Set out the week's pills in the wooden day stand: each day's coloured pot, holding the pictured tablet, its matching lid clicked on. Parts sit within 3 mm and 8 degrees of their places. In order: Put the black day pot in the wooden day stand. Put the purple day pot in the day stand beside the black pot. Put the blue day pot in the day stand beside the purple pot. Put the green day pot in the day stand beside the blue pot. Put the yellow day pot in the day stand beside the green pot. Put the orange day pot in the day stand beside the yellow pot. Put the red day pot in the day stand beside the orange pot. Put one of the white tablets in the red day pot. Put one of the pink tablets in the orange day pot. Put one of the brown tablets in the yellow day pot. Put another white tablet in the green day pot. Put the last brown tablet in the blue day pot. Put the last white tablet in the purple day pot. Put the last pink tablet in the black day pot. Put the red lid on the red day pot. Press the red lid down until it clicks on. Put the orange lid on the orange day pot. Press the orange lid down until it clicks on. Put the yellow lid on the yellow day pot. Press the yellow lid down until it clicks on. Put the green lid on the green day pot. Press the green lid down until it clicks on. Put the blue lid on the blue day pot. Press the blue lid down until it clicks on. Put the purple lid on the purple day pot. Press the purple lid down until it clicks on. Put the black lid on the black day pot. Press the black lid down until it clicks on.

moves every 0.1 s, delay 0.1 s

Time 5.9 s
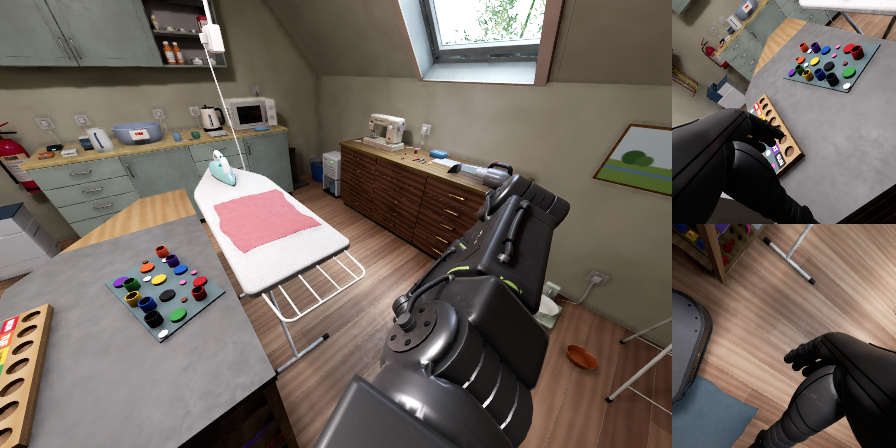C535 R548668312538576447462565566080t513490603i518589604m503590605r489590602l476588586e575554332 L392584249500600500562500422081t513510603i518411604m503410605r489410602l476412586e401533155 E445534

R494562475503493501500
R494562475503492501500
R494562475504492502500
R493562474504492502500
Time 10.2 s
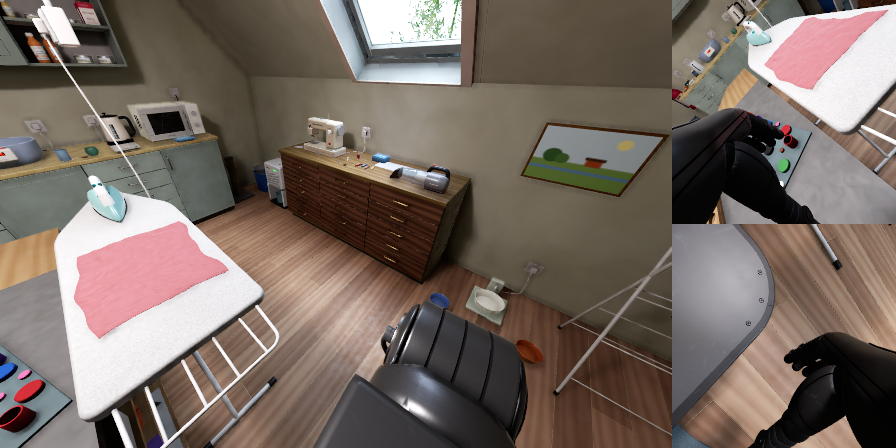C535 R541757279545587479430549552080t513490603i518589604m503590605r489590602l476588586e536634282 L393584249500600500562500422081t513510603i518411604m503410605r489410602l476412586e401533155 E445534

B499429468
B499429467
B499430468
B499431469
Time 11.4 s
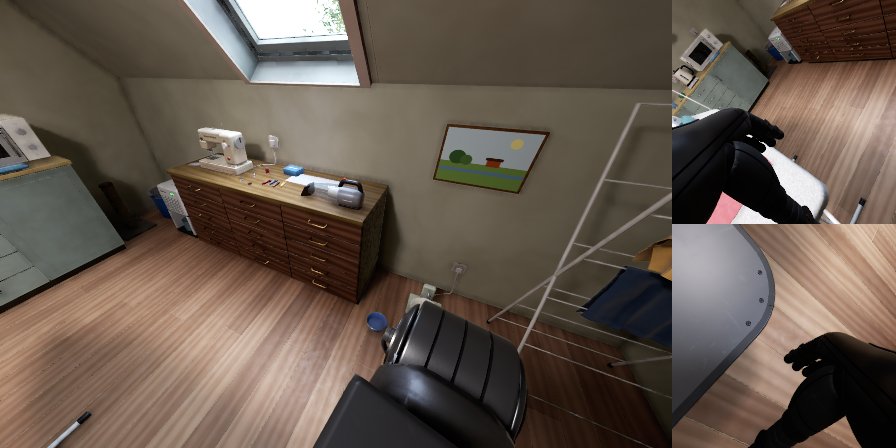C535 R540757278545587479429549551080t513490603i518589604m503590605r489590602l476588586e535634281 L392583249500600500562500422081t513510603i518411604m503410605r489410602l476412586e401533155 E445534

B500470486
B500477489
B500484493
B500490496
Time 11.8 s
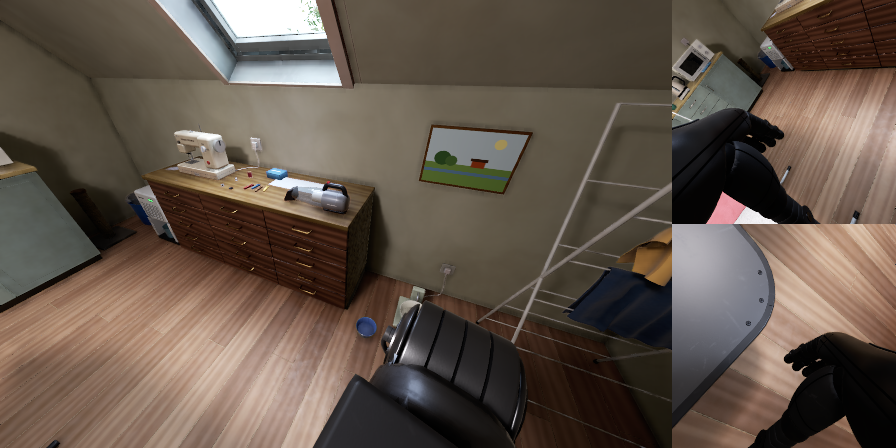C535 R540757278545587479429549551080t513490603i518589604m503590605r489590602l476588586e535634281 L392583249500600500562500422081t513510603i518411604m503410605r489410602l476412586e400533154 E445534

B501496498
B505498499
B511497498
B518495497
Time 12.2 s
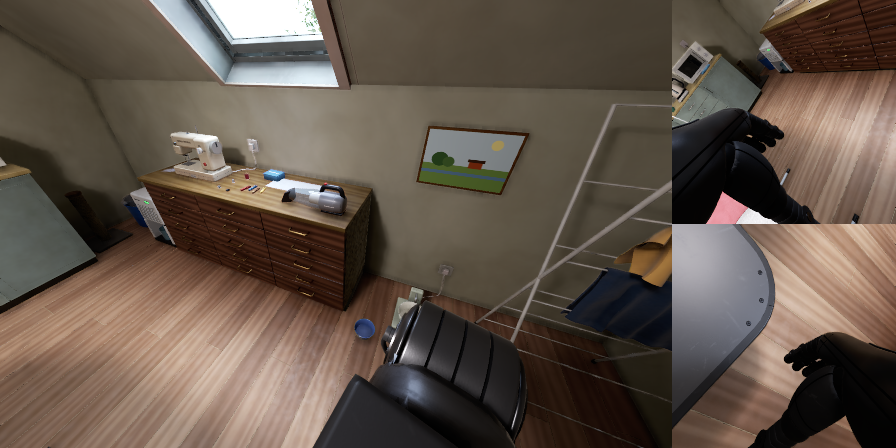C535 R540757279545587479429548552080t513490603i518589604m503590605r489590602l476588586e535634282 L392583249500600500562500422081t513510603i518411604m503410605r489410602l476412586e401533155 E445534

B526492495
B533490494
B538488493
B543486491
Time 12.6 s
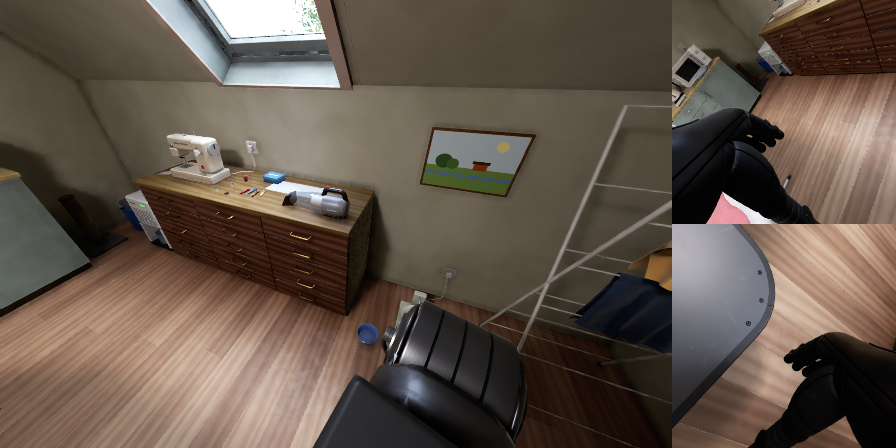C535 R540757279545587479429549552080t513490603i518589604m503590605r489590602l476588586e535634282 L392583249500600500562500422081t513510603i518411604m503410605r489410602l476412586e401533156 E445534

B549484490
B553483490
B557482489
B560481488
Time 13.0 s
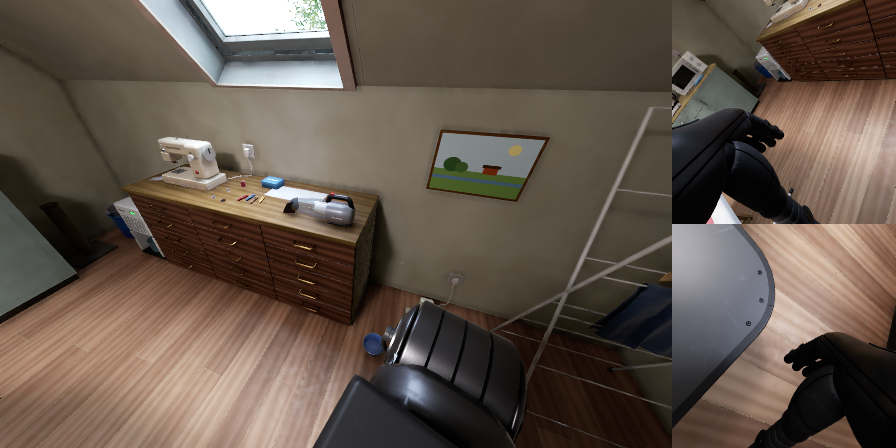C535 R540757279545587479429549552080t513490603i518589604m503590605r489590602l476588586e537634279 L392583249500600500562500422081t513510603i518411604m503410605r489410602l476412586e403533152 E445534

B563480488
B565480488
B566479488
B566479487
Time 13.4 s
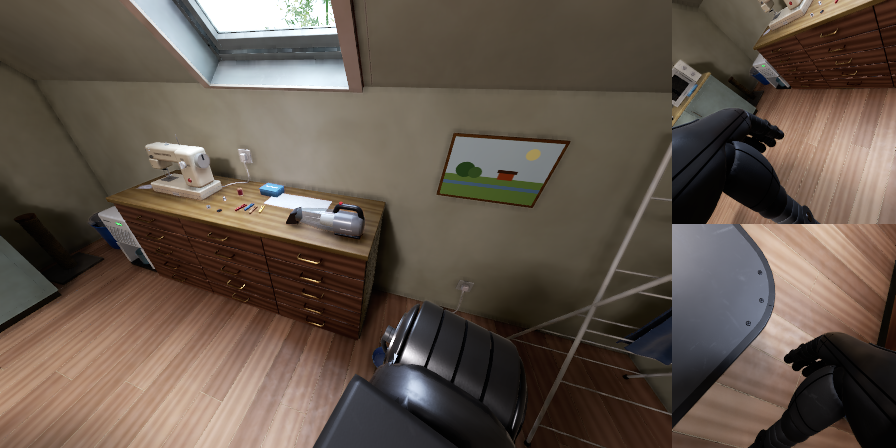C535 R540757279545587479430549552080t513490603i518589604m503590605r489590602l476588586e535634282 L393584249500600500562500422081t513510603i518411604m503410605r489410602l476412586e401533155 E445534

B565479487
B564480488
B562481488
B559481488
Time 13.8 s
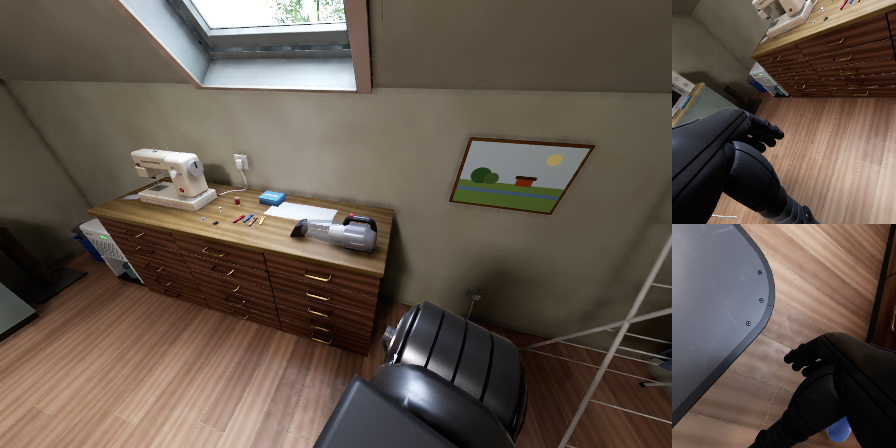C535 R540757278545587479430549552080t513490603i518589604m503590605r489590602l476588586e537634279 L393584249500600500562500422081t513510603i518411604m503410605r489410602l476412586e404533152 E445534

B555482489
B551484491
B546486491
B541487492
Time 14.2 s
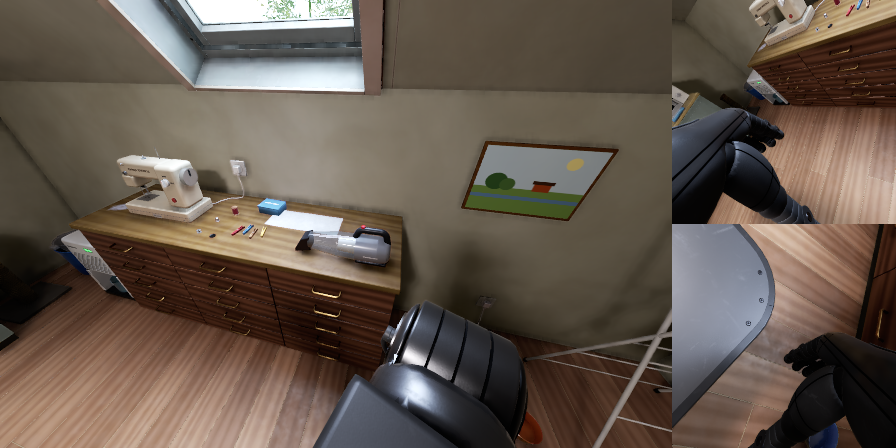C535 R541757278545587479430549551080t513490603i518589604m503590605r489590602l476588586e536634281 L393583249500600500562500422081t513510603i518411604m503410605r489410602l476412586e401533155 E445534

B535489493
B529491495
B523493496
B516495497
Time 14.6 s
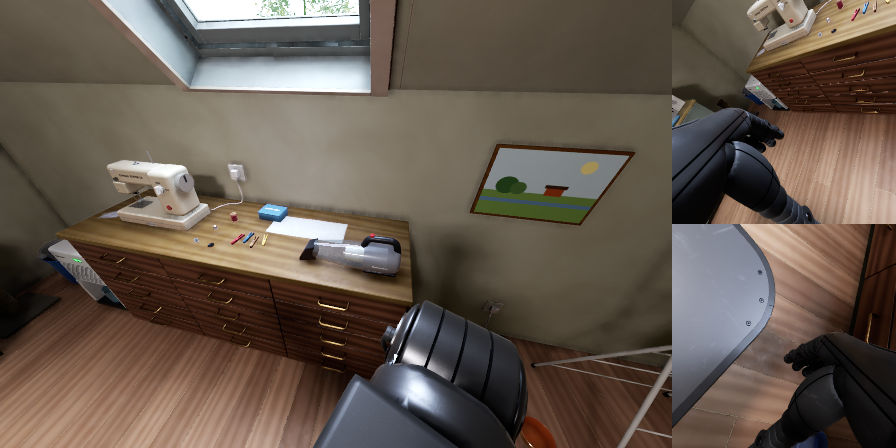C535 R541757278545587479430549551080t513490603i518589604m503590605r489590602l476588586e536634280 L393583249500600500562500422081t513510603i518411604m503410605r489410602l476412586e402533154 E445534

B508497498
B503499500
B503501501
B507502501
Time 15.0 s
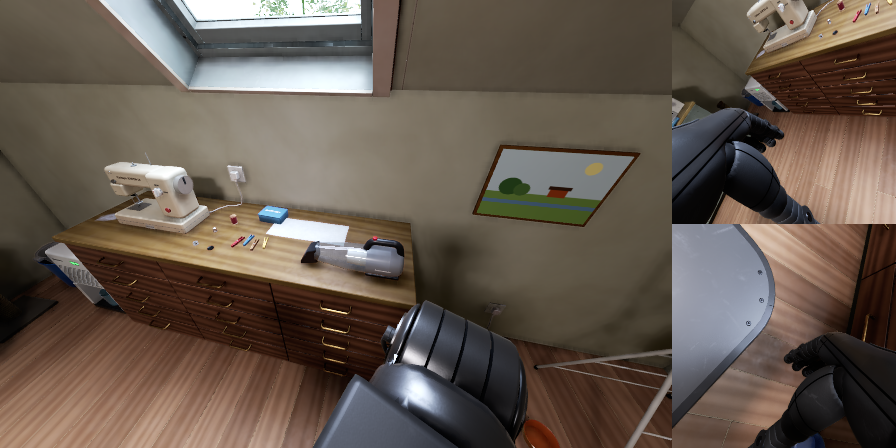C535 R540757278545587479429549552080t513490603i518589604m503590605r489590602l476588586e535634282 L393583249500600500562500422081t513510603i518411604m503410605r489410602l476412586e401533155 E445534

B512503501
B517503501
B521504501
B525505502
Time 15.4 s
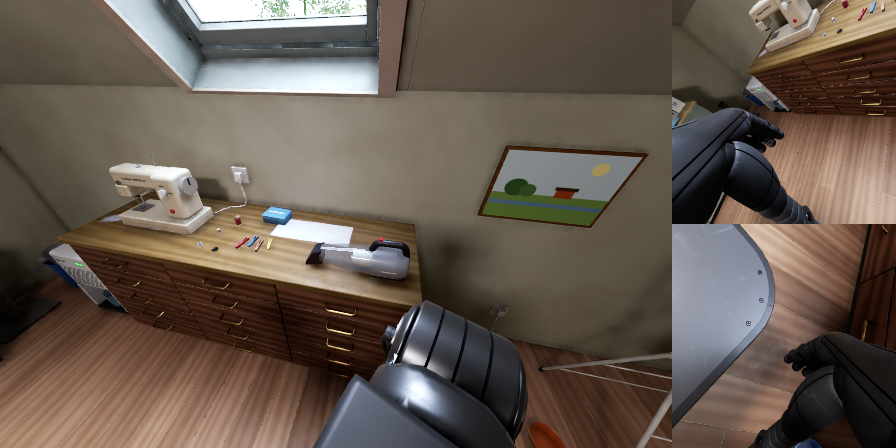C535 R540757279545587479429549552080t513490603i518589604m503590605r489590602l476588586e535634282 L392583249500600500562500422081t513510603i518411604m503410605r489410602l476412586e401533155 E445534

B528506503
B532506503
B536507503
B540508504
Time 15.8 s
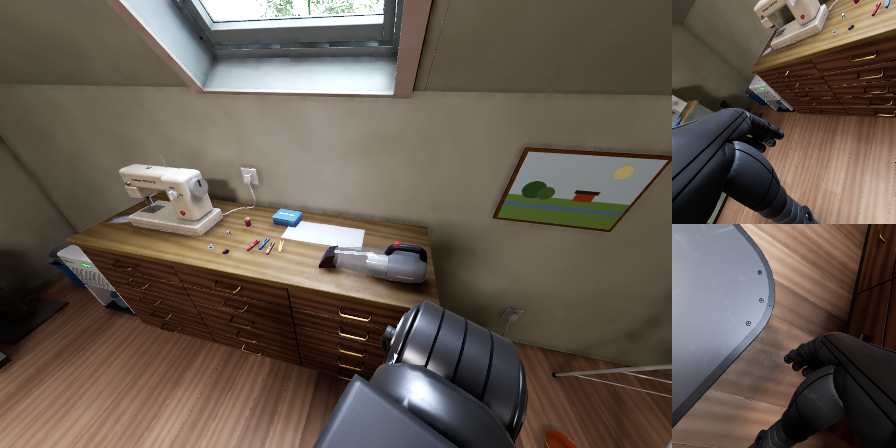C535 R540757279545587479429549552080t513490603i518589604m503590605r489590602l476588586e535634282 L392583249500600500562500422081t513510603i518411604m503410605r489410602l476412586e400533156 E445534

B543509504
B546510504
B549510505
B552511505
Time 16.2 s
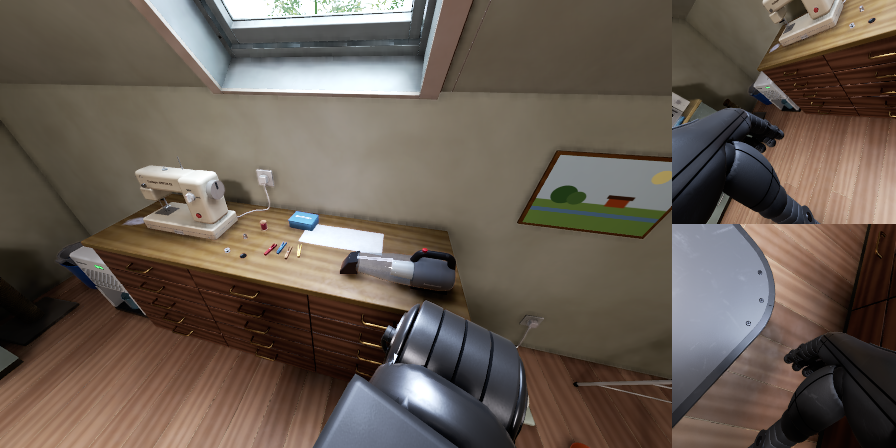C535 R540757279545587479429549552080t513490603i518589604m503590605r489590602l476588586e535634282 L392583249500600500562500422081t513510603i518411604m503410605r489410602l476412586e401533156 E445534

B555511505
B557512505
B559512506
B562513506
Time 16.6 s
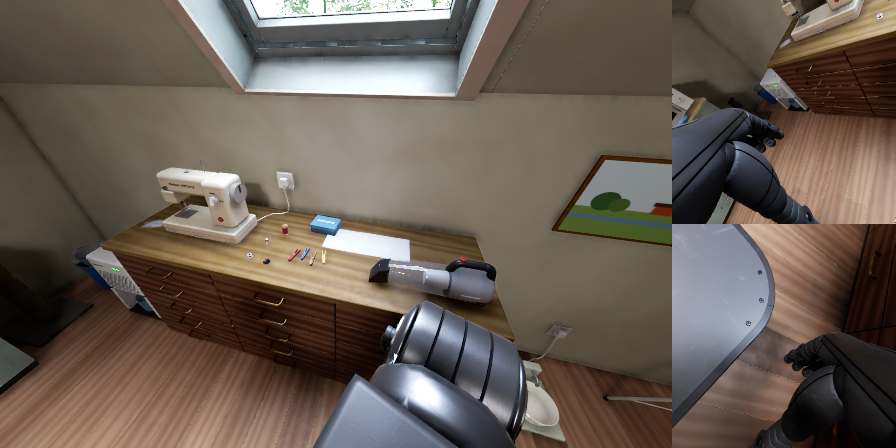C535 R540757278545587479429549552080t513490603i518589604m503590605r489590602l476588586e535634282 L392583249500600500562500422081t513510603i518411604m503410605r489410602l476412586e401533155 E445534

B564513506
B565513506
B566514506
B567514506
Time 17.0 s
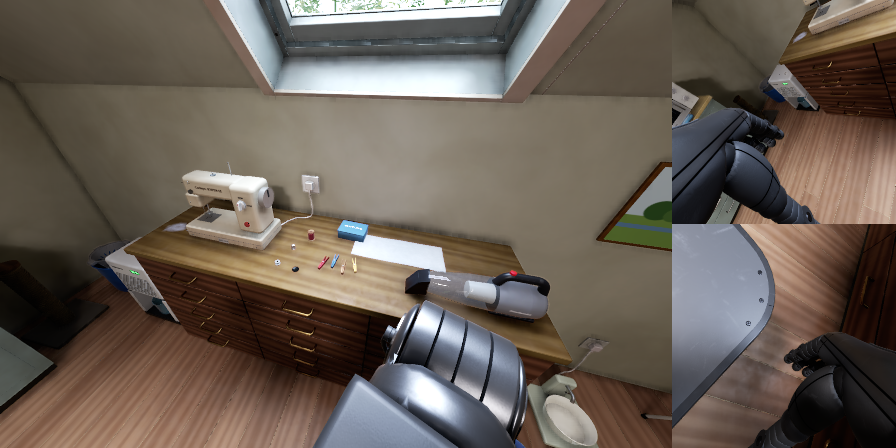C535 R540757278545587479430549552080t513490603i518589604m503590605r489590602l476588586e535634281 L392583249500600500562500422081t513510603i518411604m503410605r489410602l476412586e401533155 E445534

B568514507
B569514507
B569514506
B569514506
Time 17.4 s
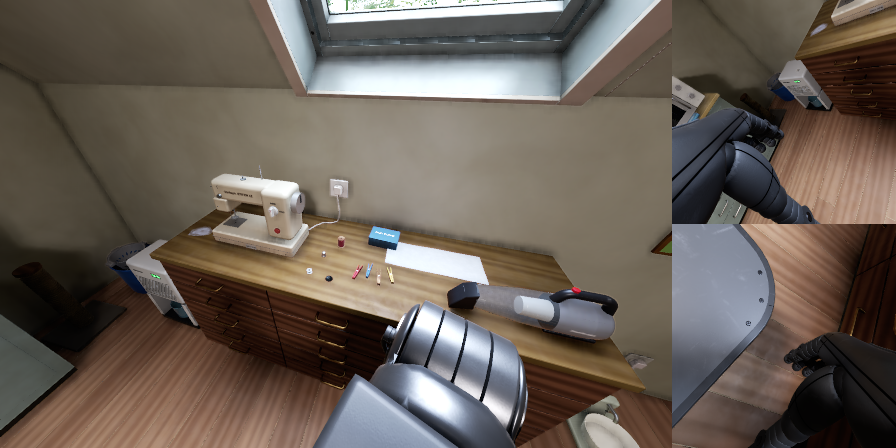C535 R540757278545587479430549552080t513490603i518589604m503590605r489590602l476588586e535634282 L393584249500600500562500422081t513510603i518411604m503410605r489410602l476412586e401533155 E445534

B569514507
B568514507
B567514506
B566514506
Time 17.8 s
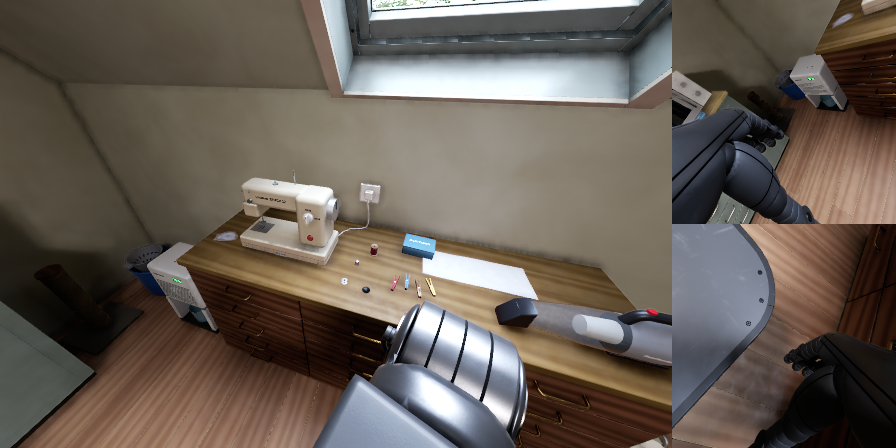C535 R540757278545587479430549552080t513490603i518589604m503590605r489590602l476588586e539634280 L393583249500600500562500422081t513510603i518411604m503410605r489410602l476412586e404533154 E445534

B565514506
B564513506
B562512506
L501499500 B560512506
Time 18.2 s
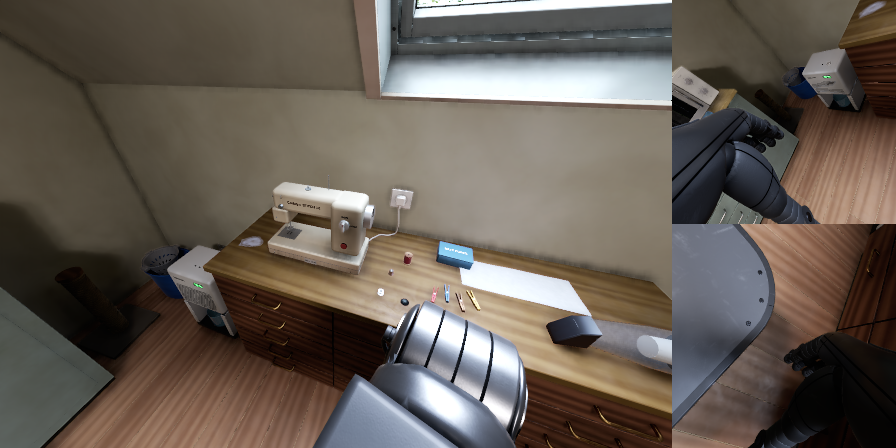C535 R541757278545587479430549552080t513490603i518589604m503590605r489590602l476588586e536634282 L393584249500600500562500422081t513510603i518411604m503410605r489410602l476412586e401533155 E445534

B557512505
B555512505
B552511505
B549510505
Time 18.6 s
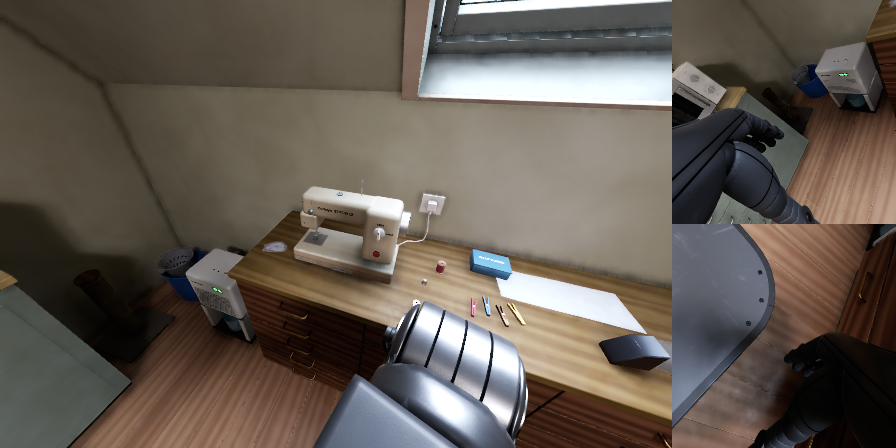C535 R541757278545587479430549552080t513490603i518589604m503590605r489590602l476588586e536634282 L393583249500600500562500422081t513510603i518411604m503410605r489410602l476412586e401533155 E445534

B546509504
B544509504
B540508504
B536507503
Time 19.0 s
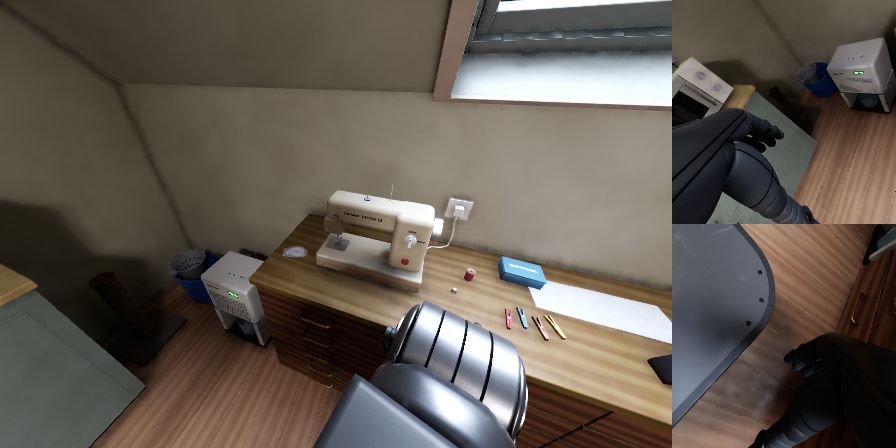C535 R541757278545587479430549552080t513490603i518589604m503590605r489590602l476588586e536634281 L393583249500600500562500422081t513510603i518411604m503410605r489410602l476412586e401533155 E445534

B532506503
B529506503
B525505502
B520504502
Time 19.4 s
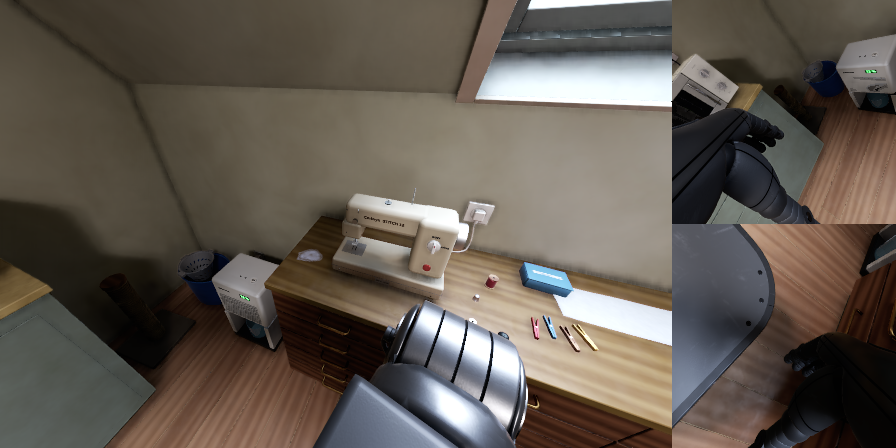C535 R541757278545587479430549552080t513490603i518589604m503590605r489590602l476588586e536634281 L393583249500600500562500422081t513510603i518411604m503410605r489410602l476412586e401533155 E445534

B516503502
B512503501
B508502500
B504501500
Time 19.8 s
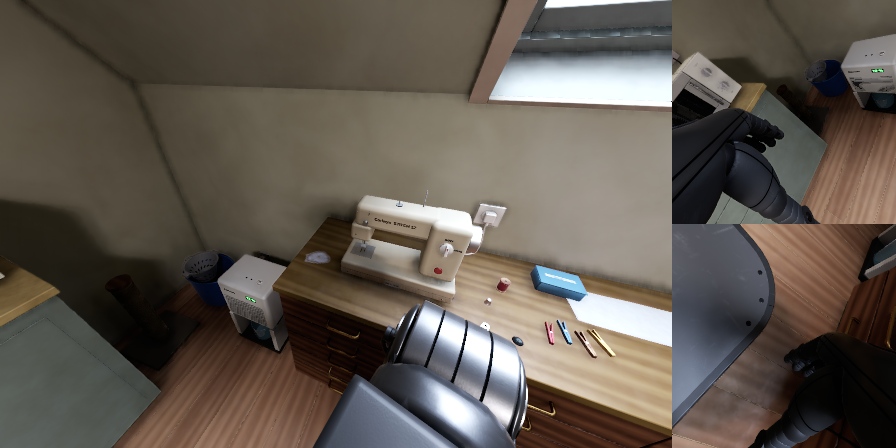C535 R541757278545587479430549552080t513490603i518589604m503590605r489590602l476588586e536634281 L393583249500600500562500422081t513510603i518411604m503410605r489410602l476412586e401533155 E445534

B503500503
B507498508
B514497516
B521496523
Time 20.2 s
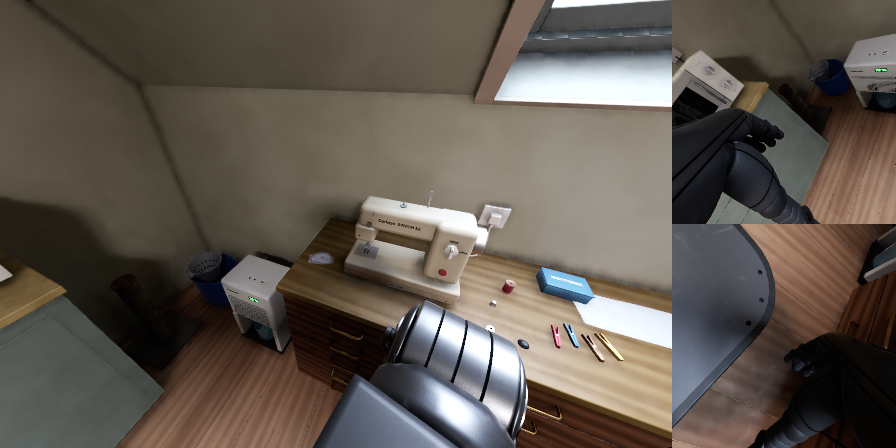C535 R539757279545587479429548552080t513490603i518589604m503590605r489590602l476588586e534634282 L392583249500600500562500422081t513510603i518411604m503410605r489410602l476412586e400533156 E445534

B528495530
B534494537
B540494543
B545493549
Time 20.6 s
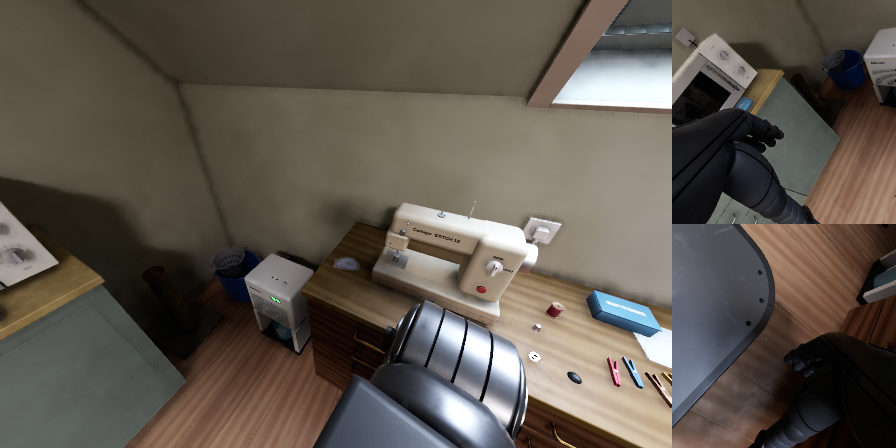C535 R540757279545587479429549552080t513490603i518589604m503590605r489590602l476588586e535634282 L392583249500600500562500422081t513510603i518411604m503410605r489410602l476412586e400533156 E445534

B550492555
B554492559
B558492563
B561492567
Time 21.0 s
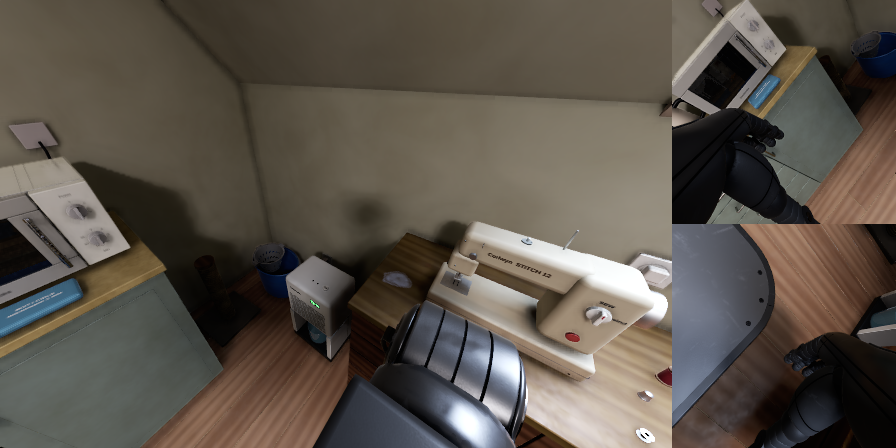C535 R540757278545587479429549551080t513490603i518589604m503590605r489590602l476588586e535634282 L392583249500600500562500422081t513510603i518411604m503410605r489410602l476412586e400533155 E445534

B564491570
B565491571
B566491572
B567491573
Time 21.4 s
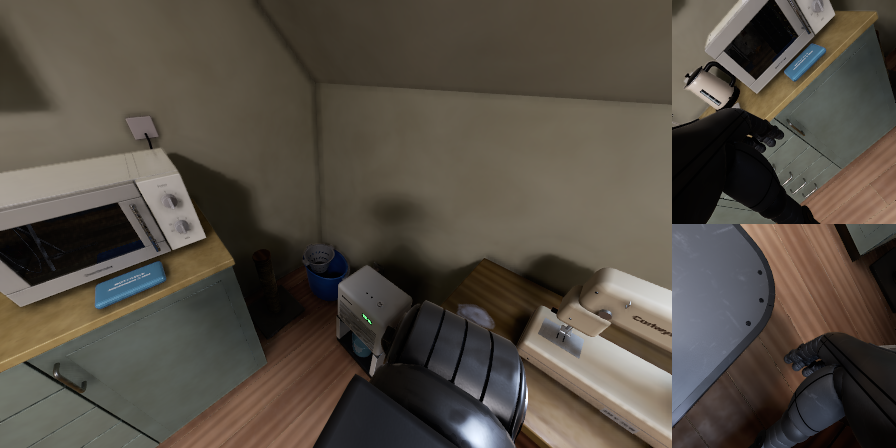C535 R540757278545587479429549551080t513490603i518589604m503590605r489590602l476588586e539634278 L392583249500600500562500422081t513510603i518411604m503410605r489410602l476412586e401533155 E445534

B567491573
B566491572
B564491570
B562492568
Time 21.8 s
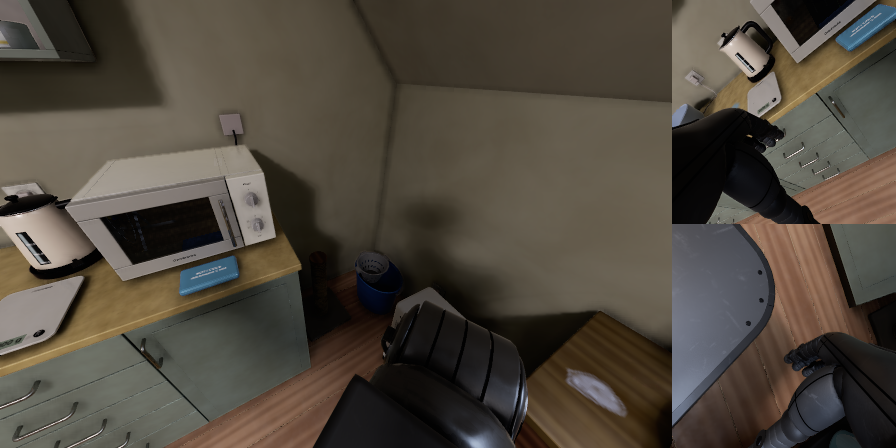C535 R540757278545587479430549551080t513490603i518589604m503590605r489590602l476588586e535634281 L392583249500600500562500422081t513510603i518411604m503410605r489410602l476412586e401533155 E445534

B559492564
B555492560
B551492556
B546493551
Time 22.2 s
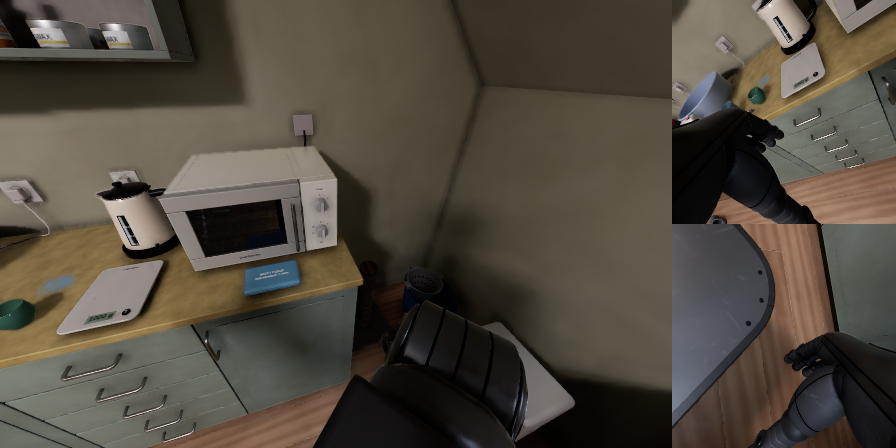C535 R541757278545587479430549551080t513490603i518589604m503590605r489590602l476588586e539634279 L393583249500600500562500422081t513510603i518411604m503410605r489410602l476412586e402533155 E445534

B541494545
B535494538
B529495532
B523496525
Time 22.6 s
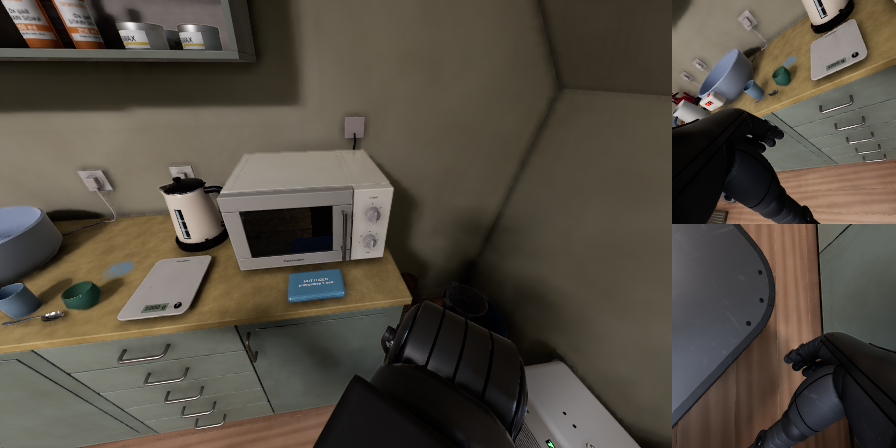C535 R541757278545587479430549551080t513490603i518589604m503590605r489590602l476588586e536634281 L393583249500600500562500422081t513510603i518411604m503410605r489410602l476412586e402533155 E445534

B516497518
B509498510
hold
hold
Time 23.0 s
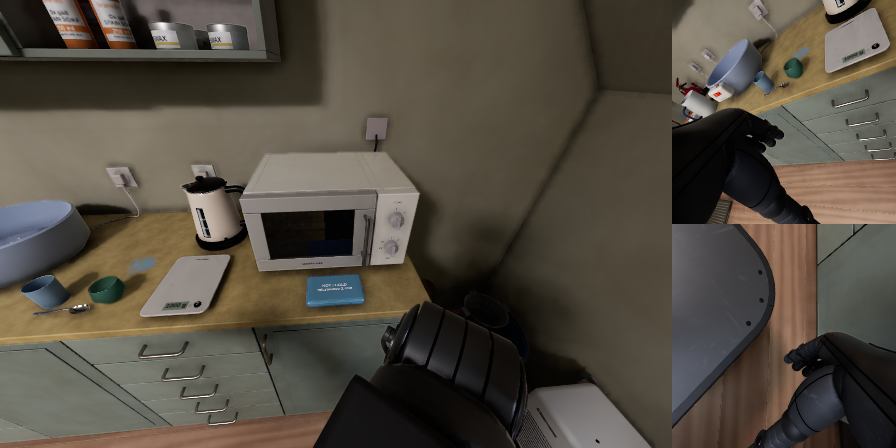C535 R541757278545587479430549552080t513490603i518589604m503590605r489590602l476588586e536634281 L393583249500600500562500422081t513510603i518411604m503410605r489410602l476412586e401533155 E445534

hold
hold
hold
E504500
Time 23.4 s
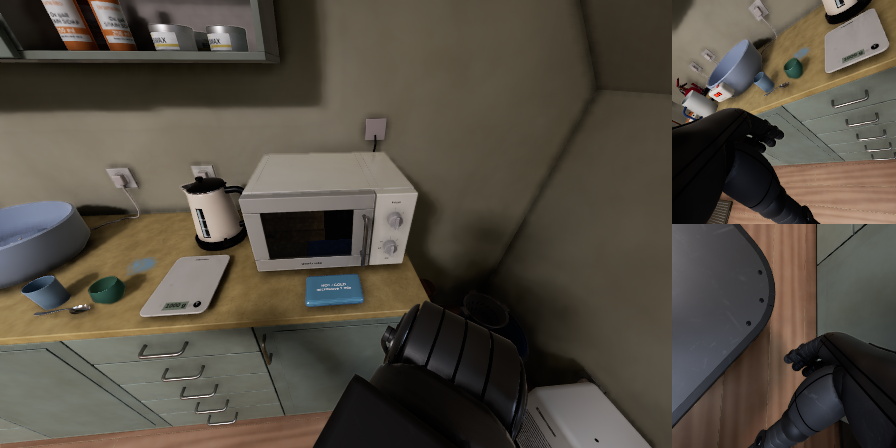C535 R540757278545587479430549552080t513490603i518589604m503590605r489590602l476588586e535634282 L392583249500600500562500422081t513510603i518411604m503410605r489410602l476412586e401533155 E445534

E520500
E547501
E580503
E610504
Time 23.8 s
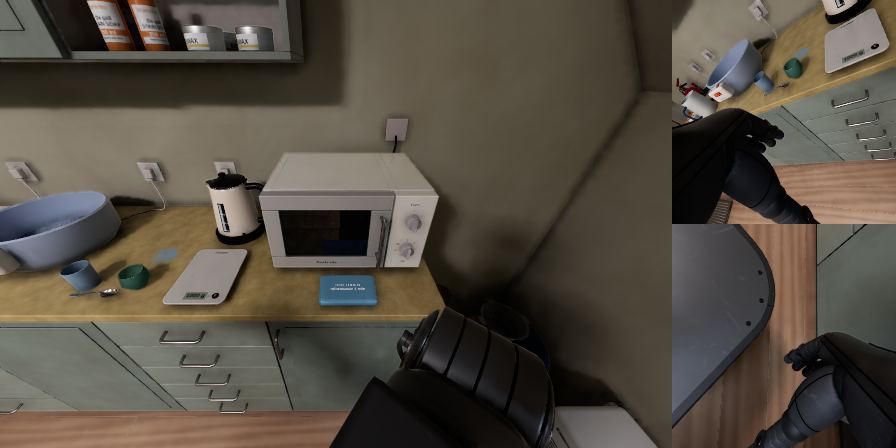C535 R548757271541587472439549563080t513490603i518589604m503590605r489590602l476588586e544634275 L398583267500600500548500412081t513510603i518411604m503410605r489410602l476412586e390533173 E454535

E633505
E647506
E649506
E640506
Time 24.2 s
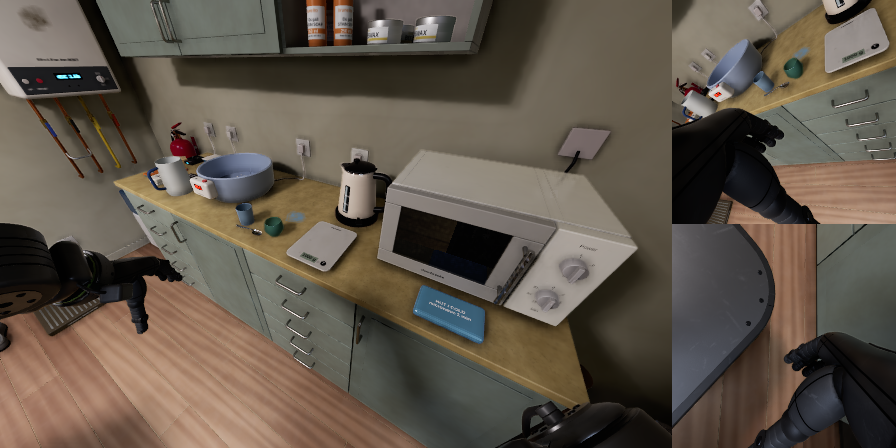C536 R566756236517587454486549586080t513490603i518589604m503590605r489590602l476588586e564633242 L440583319500600500489500401081t513510603i518411604m503410605r489410602l476412586e380533246 E489536

E621505
E592504
E557502
hold
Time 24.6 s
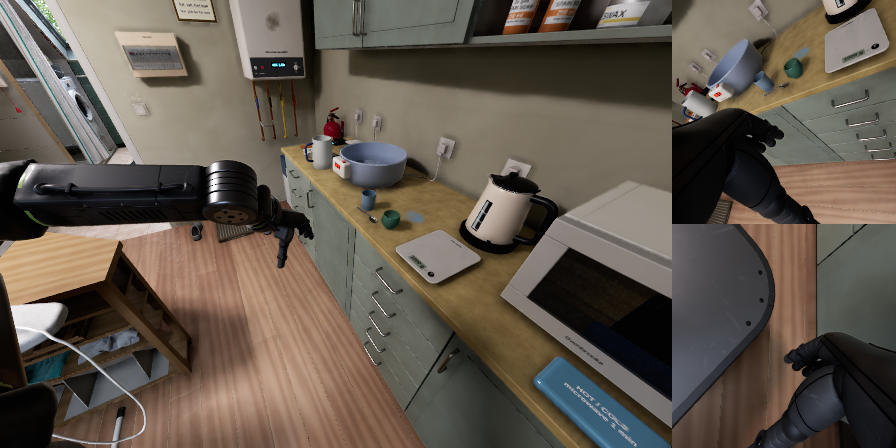C538 R563756207495587451525549584080t513490603i518589604m503590605r489590602l476588586e565633213 L486582336500600500447500415081t513510603i518411604m503410605r489410602l476412586e401532297 E515537

hold
hold
hold
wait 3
B502502500
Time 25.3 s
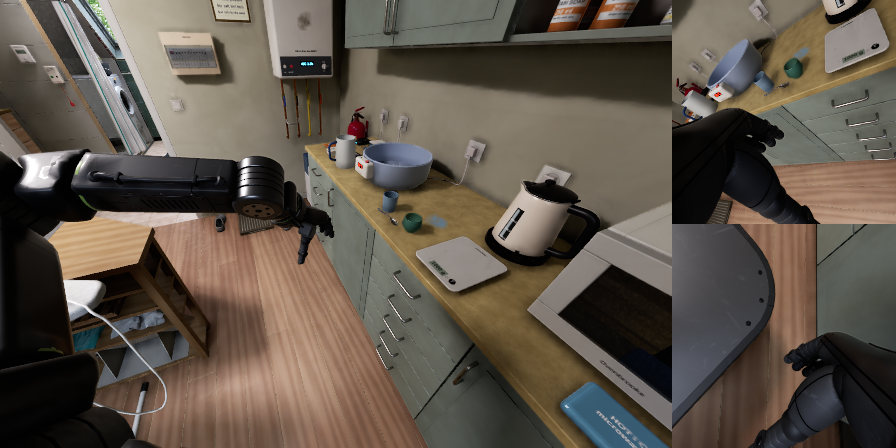C538 R563756205493587451528549583080t513490603i518589604m503590605r489590602l476588586e564633210 L490582337500600500444500417081t513510603i518411604m503410605r489410602l476412586e403532300 E517537

B507505501
B513508502
B519512504
B525516505
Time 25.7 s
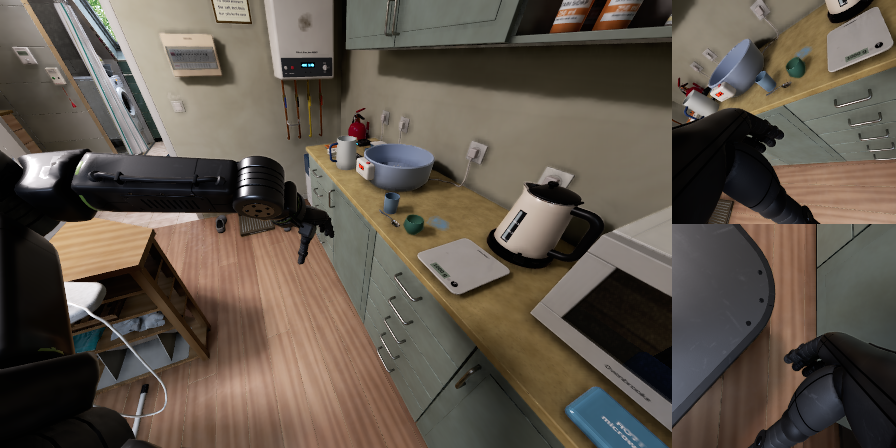C537 R563756205493587451528549583080t513490603i518589604m503590605r489590602l476588586e564633213 L490582337500600500444500417081t513510603i518411604m503410605r489410602l476412586e402532303 E517537

B530520505
B535523505
B539526506
B544528508
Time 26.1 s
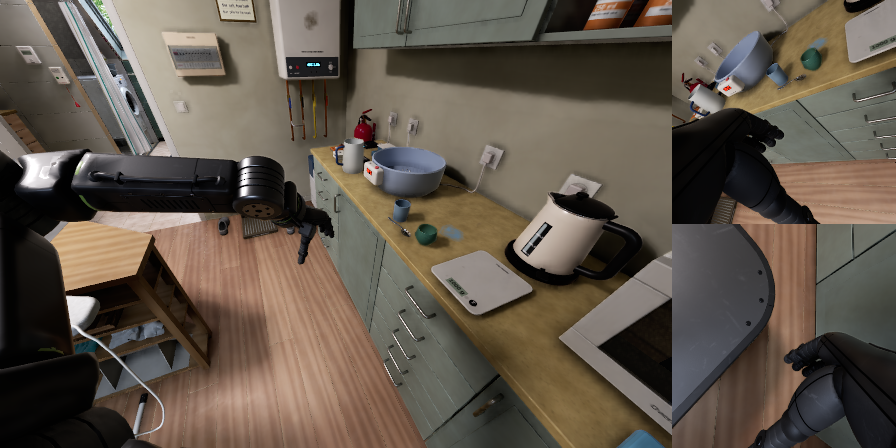C537 R563756205493587451528549583080t513490603i518589604m503590605r489590602l476588586e563633214 L490582337500600500444500417081t513510603i518411604m503410605r489410602l476412586e402532303 E517537

B548531509
B551533509
B553535509
B556537509
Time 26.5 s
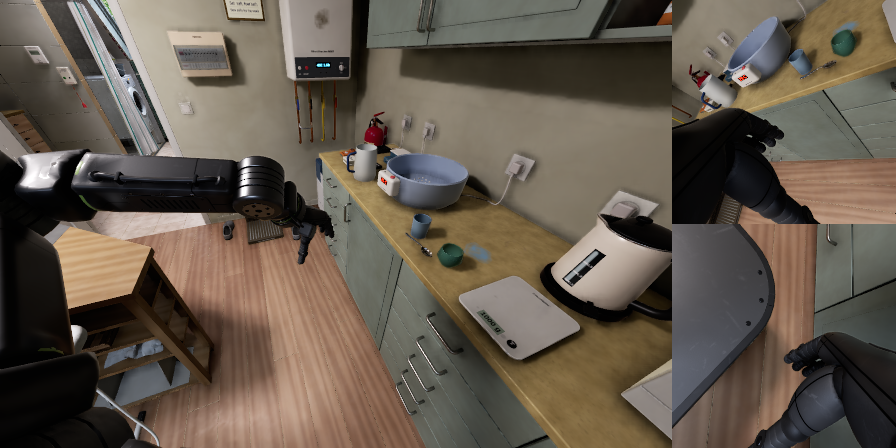C538 R563756205493587451528549583080t513490603i518589604m503590605r489590602l476588586e564633211 L490582337500600500444500417081t513510603i518411604m503410605r489410602l476412586e403532301 E517537

B558538510
B559539510
B559539510
B559539510
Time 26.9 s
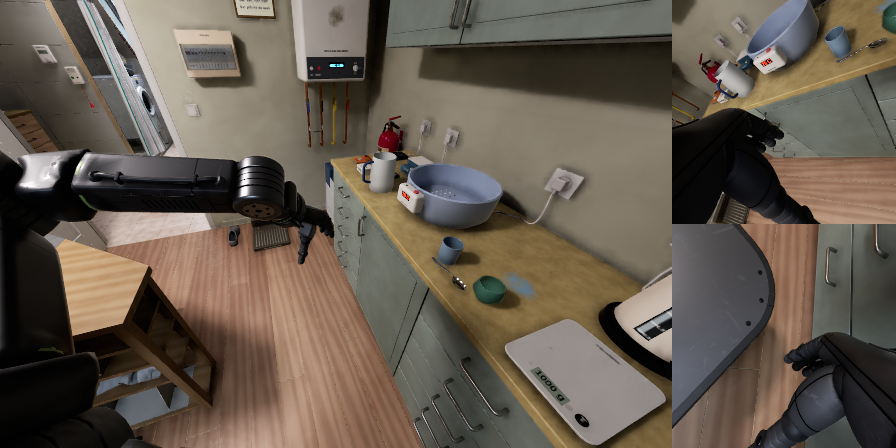C538 R563756205493587451528549583080t513490603i518589604m503590605r489590602l476588586e563633214 L490582337500600500444500417081t513510603i518411604m503410605r489410602l476412586e402532304 E517537

B559539510
B558538510
B556536510
B553535509
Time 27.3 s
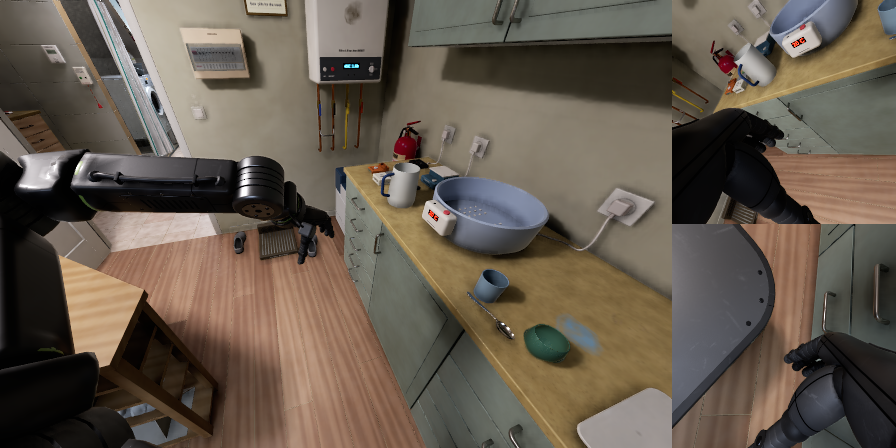C538 R563756205494587451528549583080t513490603i518589604m503590605r489590602l476588586e563633214 L490582337500600500444500417081t513510603i518411604m503410605r489410602l476412586e402532303 E517537

B550533508
B547531508
B544529508
B539526507
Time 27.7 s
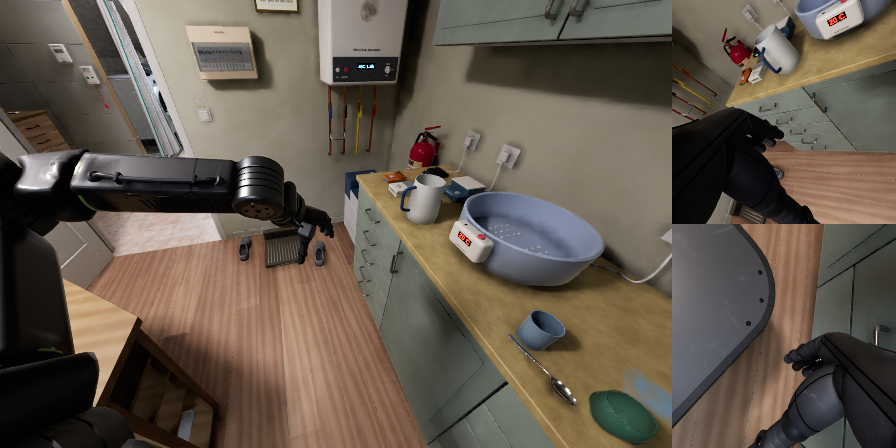C538 R563756204494587451528549583080t513490603i518589604m503590605r489590602l476588586e564633213 L490582337500600500444500417081t513510603i518411604m503410605r489410602l476412586e402532302 E517537

B534522506
B530519505
B525516504
B519512503
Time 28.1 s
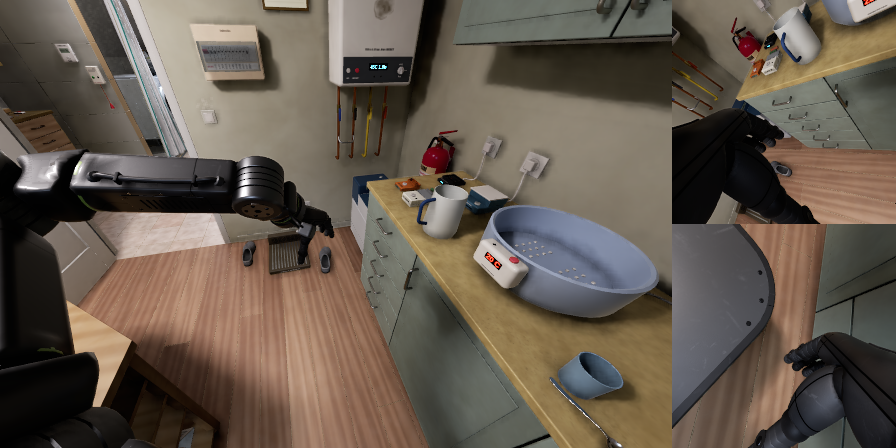C538 R563756204494587451528549583080t513490603i518589604m503590605r489590602l476588586e564633211 L490582336500600500444500417081t513510603i518411604m503410605r489410602l476412586e403532301 E517537

B512508502
B507505501
B504502502
B506502506
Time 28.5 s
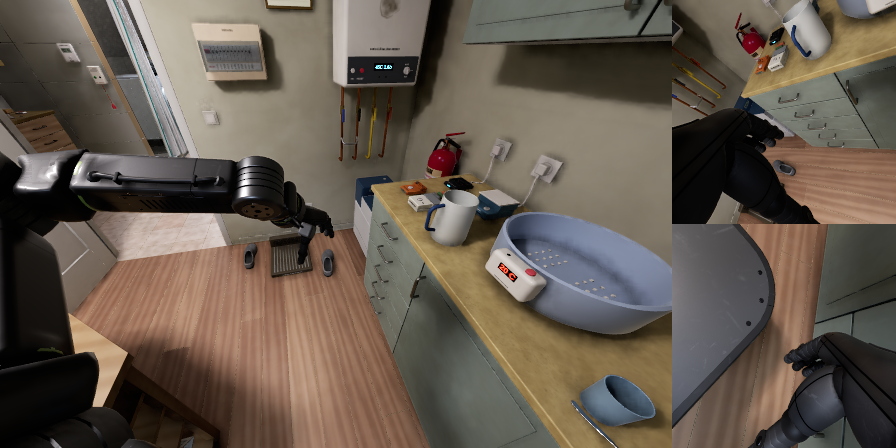C538 R563756204494587451528549583080t513490603i518589604m503590605r489590602l476588586e564633210 L490582336500600500444500417081t513510603i518411604m503410605r489410602l476412586e403532300 E517537

B514503513
B523506521
B531509528
B537511534
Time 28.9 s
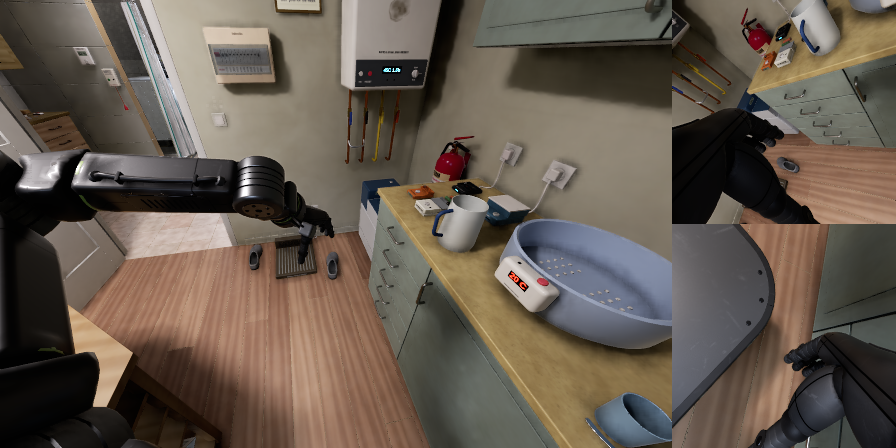C537 R562756206493587451528548583080t513490603i518589604m503590605r489590602l476588586e564633215 L490582337500600500444500417081t513510603i518411604m503410605r489410602l476412586e402532303 E517537

B543513540
B549515545
B554516549
B557517553
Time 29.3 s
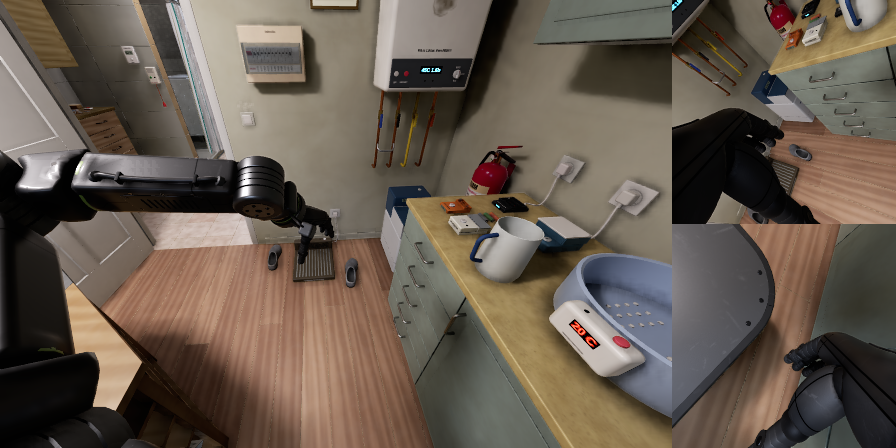C537 R563756205493587451528549583080t513490603i518589604m503590605r489590602l476588586e564633216 L490582337500600500444500417081t513510603i518411604m503410605r489410602l476412586e402532303 E517537

B560519556
B562520557
B563520558
B563520558
